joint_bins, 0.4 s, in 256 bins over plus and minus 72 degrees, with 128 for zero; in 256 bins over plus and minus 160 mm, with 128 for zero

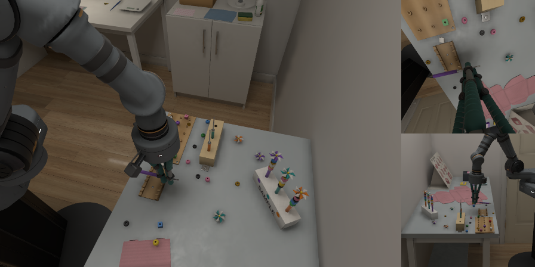R joints 22 -25 20 127 -15 36 -96, 505 -60 78, 4 -5 -100, 100 8 4, 8. Torso joints 693. Base. Camera 536 -385 647, 12 63 -77, 99 -17 1

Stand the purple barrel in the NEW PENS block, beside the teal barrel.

92 127 117 140 57 142 229 0 128 128 128 128
